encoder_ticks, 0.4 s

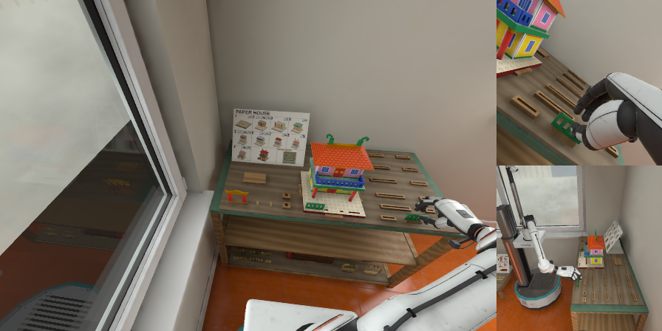R joints 61 63 71 -83 -63 73, 597 -533 817, 38 4 -92, 92 9 38, 18, tips 23 65 174, 30 106 179, 5 102 178, -14 57 94, -30 55 85. Torso joints 545. Base. Camera 23 162 1615, 71 8 -70, 11 -99 0
2743,2762,2852,1106,1336,2879,18,23,65,174,30,106,179,5,102,178,-14,57,94,-30,55,85,545,0,0,2048

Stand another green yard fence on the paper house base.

2743,2793,2837,1117,1339,2857,18,23,65,173,30,106,179,5,102,178,-14,57,94,-30,55,85,545,0,0,2048
